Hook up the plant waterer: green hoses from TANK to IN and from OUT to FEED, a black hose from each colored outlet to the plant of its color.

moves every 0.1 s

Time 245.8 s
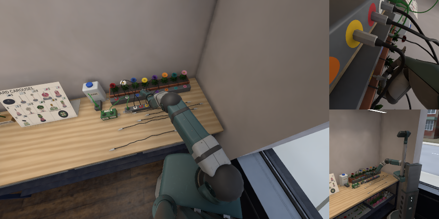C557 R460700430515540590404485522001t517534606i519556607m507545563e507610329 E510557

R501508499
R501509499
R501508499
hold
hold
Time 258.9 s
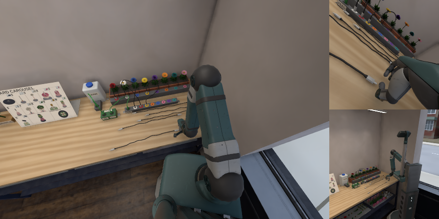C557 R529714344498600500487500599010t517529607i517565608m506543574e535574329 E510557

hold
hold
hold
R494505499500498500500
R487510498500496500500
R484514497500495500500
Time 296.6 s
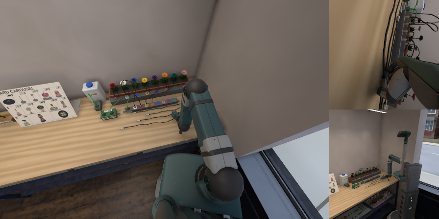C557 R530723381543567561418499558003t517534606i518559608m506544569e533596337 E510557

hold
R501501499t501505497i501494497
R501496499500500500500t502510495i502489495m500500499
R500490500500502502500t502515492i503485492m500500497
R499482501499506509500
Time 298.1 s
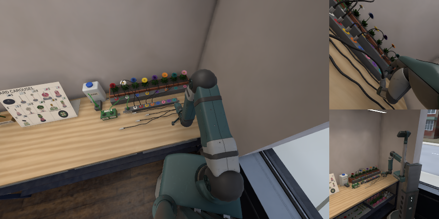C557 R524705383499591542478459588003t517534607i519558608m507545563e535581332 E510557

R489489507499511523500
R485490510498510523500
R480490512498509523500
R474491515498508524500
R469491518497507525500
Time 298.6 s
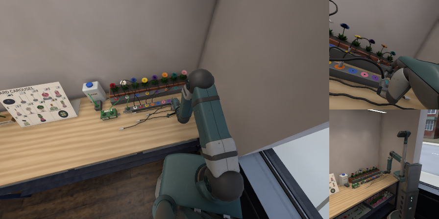C557 R512699390467585542513460591002t517534607i519558608m507545563e532580331 E510557

R462492522496506525500
R458494524496505524500
R459499524496505524500
R463505521495506524500
R471513517495506522500
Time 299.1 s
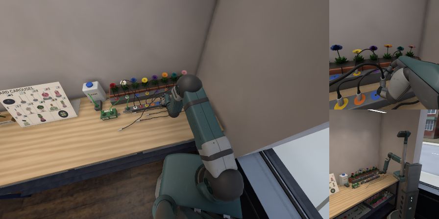C557 R489699402436566540537480591002t517534607i519558608m507545563e523586331 E510557

R478517513496505519500
R486516508497504514500
R492512504498503509500
R497507502
hold
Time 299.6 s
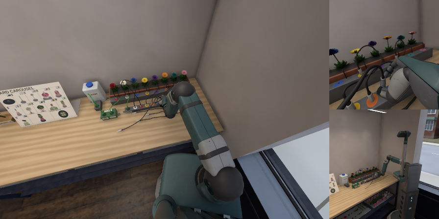C557 R483705406427555541545492589002t517534607i519558608m507545563e519597333 E510557

R501500500500500500500
hold
hold
hold
R501500500495499495500
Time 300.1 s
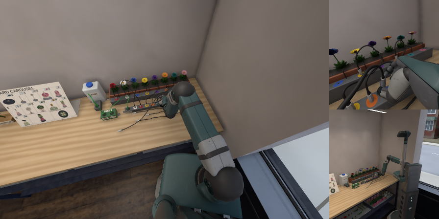C557 R483705406428556541544492589002t517534607i519558608m507545563e519597333 E510557

R502501500491498491500
R502500500490497490500
R502500500490497490500
R501500500493498494500
hold
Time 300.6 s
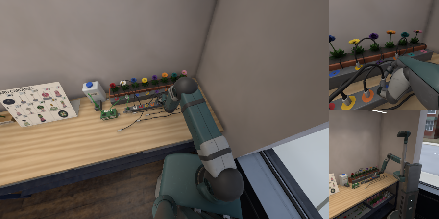C557 R484706405436571528540500592002t517534607i519558608m507545563e520590331 E510557

hold
hold
hold
hold
hold
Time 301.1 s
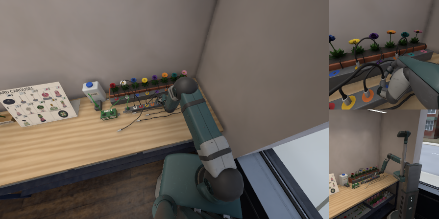C557 R484706405436571528540500592002t517534607i519558608m507545563e520589331 E510557

hold
Rt503516491m500500499
hold
hold
hold
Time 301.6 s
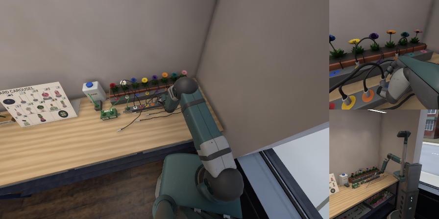C557 R484706405436571528540500592002t517534607i519558608m507545562e520589331 E510557

hold
hold
hold
hold
hold
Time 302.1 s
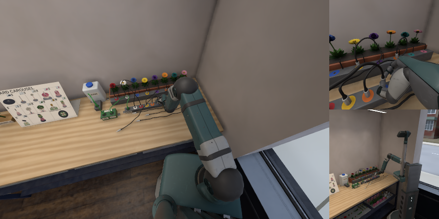C557 R484706405436571528540500592002t517534607i519558608m507545562e520589331 E510557

hold
hold
hold
hold
hold
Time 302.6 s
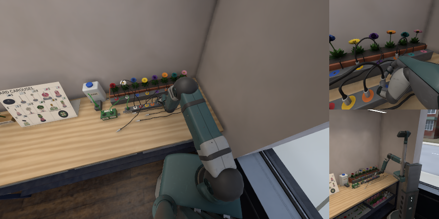C557 R484706405436571528540500592002t517534607i519558608m507545562e520589331 E510557

R501501500499500500500
R501502500497500500500t503518489i503484490
R501505500
R500507500499500500500
R500507500t503519489
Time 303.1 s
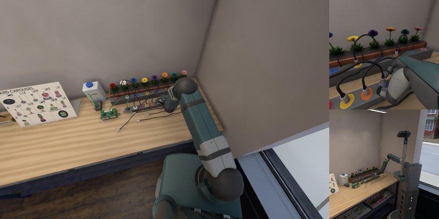C557 R485709405436572526540502592003t518533607i518558608m507545562e520591332 E510557

R500506500
R500507499
R500508499
R500507499
hold
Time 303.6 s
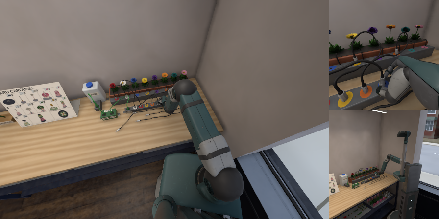C557 R485711405436572526540502592002t520534607i518558608m507545562e520594332 E510557

hold
hold
hold
R500504498t501519488i504482489
R501506497t501520487i504482488
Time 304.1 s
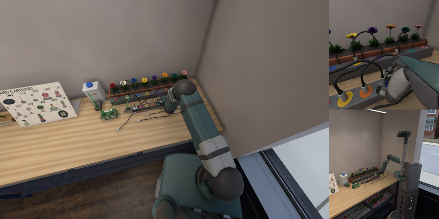C557 R485711406436572527540502592002t520534607i518558608m507545562e520594333 E510557

R501509497
R500511497t500520487
R499511497
R499512497
hold
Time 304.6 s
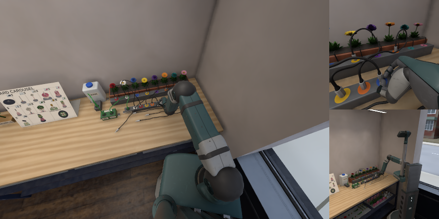C557 R485715405436572527540502591001t518536605i518558608m507545562e519596333 E510557

hold
R498506499t502517490
hold
hold
R497503500
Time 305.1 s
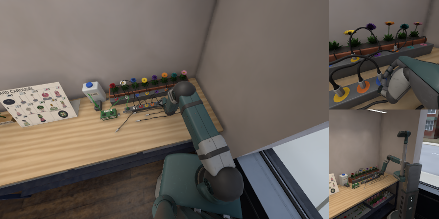C557 R485715404436572527541502591000t517537604i518558608m507545562e520597333 E510557

R497501500t502512494i503485491
R498500500t501504498i501494497
R498499499t500492504i499503501
Rt500489505i499506501
R498499500501500500500t500489504i499507500
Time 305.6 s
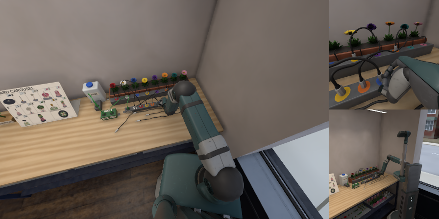C557 R485714404436572527541502591001t517537603i518561608m507545562e520596333 E510557

R498499502503501503500t501487504i499508499m500499505
R499498501505503506500t500493502i499505500m500499506
R500497500507503508500i500502500m500501507
R500497501507503509500t500500501m500500506
R500498501506503509500i500499500m500500505
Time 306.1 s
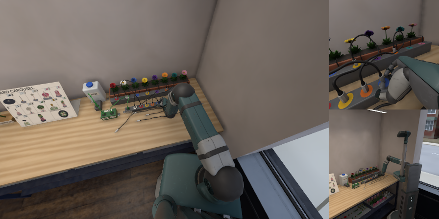C557 R485713405429560537545498589012t517528606i517566608m507544571e520600334 E510557

R499498501507503509500
R498498501507502509500m500500502
R498497501507502509500
R498498500506502509500
R499498500506502508500
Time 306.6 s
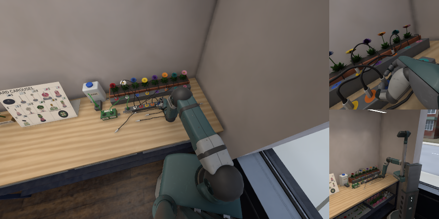C557 R483711406422543546550496587011t517528606i517566608m507544574e519607334 E510557

R500498500504501505500
hold
R500500500
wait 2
R500497500
R499494500t501505500i501495500
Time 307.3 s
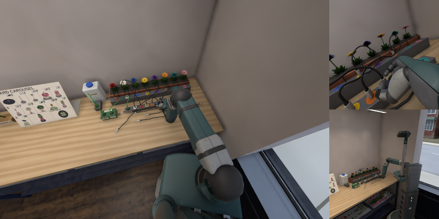C557 R483710406421539548550495586011t517528606i517566608m507544574e519608334 E510557

R499493500
R499493501i500495500
R499495501t500497500i500495500
Ri501495500
Ri501495500
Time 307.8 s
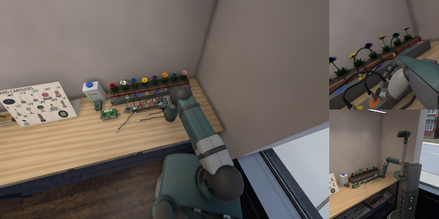C557 R483707406421539548550495586006t518530606i518558608m507544574e519606334 E510557

Ri501495500
Ri500495500
Rt500502499i500499499
Rt501507498i501496497m500500498
R500501500t501512495i502491494m500500497
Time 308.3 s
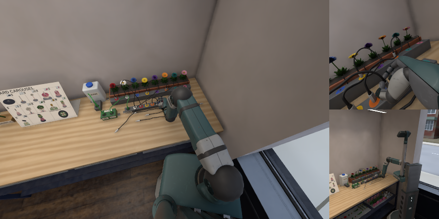C557 R483707406421539548550495586002t518531606i519553607m507544574e519606334 E510557

R501502500t501514494i502488492m500500497
R501504500t501511495i502490494m500500497
R501507500t501512495i502488494m500500497
R501510499t500512494i502487493m500500497
R501514499t500513494m500500497
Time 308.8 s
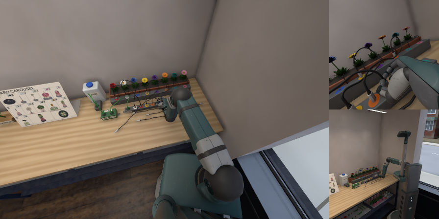C557 R483708407421539548550494586000t519535605i520551607m507544568e519607335 E510557

R501516499m500500497
R499513499
R498513499t500513494m500500497
R500513500
R502512500
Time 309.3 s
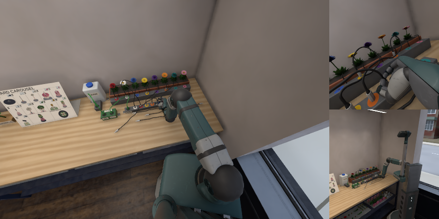C557 R482709408421538548550494586000t519536605i520552606m507544564e518609335 E510557

R503512498m500501499
R503512496
R500512495
R498512495
R499512496
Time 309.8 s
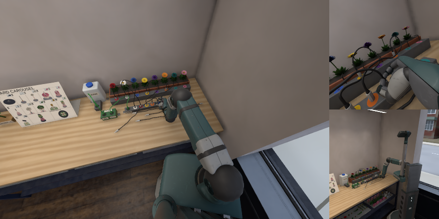C557 R482709407421538548550494586000t519536605i520552607m507545563e518609335 E510557

R500512498
hold
hold
R500509498
R500505498
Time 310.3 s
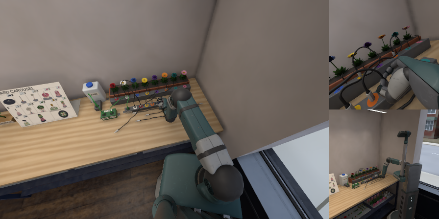C557 R483709407421539548550495586000t519536605i520552607m507545563e518608335 E510557

R500501499t499508497i501493496m500499502
R500499499t499500500i499504499m500500506
R500498500t498493502i498512501m499499510
Rt499492502i498513501m500499508
Rt499493501i498510501
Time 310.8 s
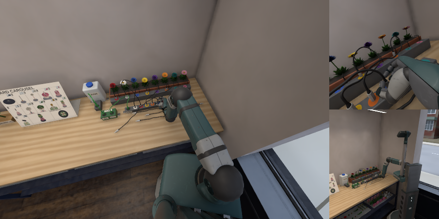C557 R483708406421540548550495586005t518532606i518560607m506544571e519607334 E510557

R501499500t500498500i499503500m500500502
R503497498
R507495496500501500500
R512492492500502500500
R516489489500502500500
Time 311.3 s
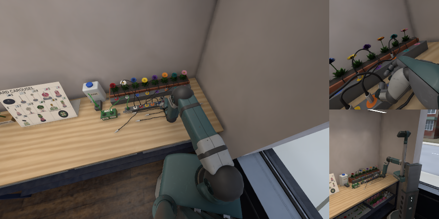C557 R486706404422539549551495586011t518528607i517566608m506543574e520604334 E510557

R523487482500503500500
R530487475500504500500
R535489470500505501500
R535491469500505501500
R531494472500505500500
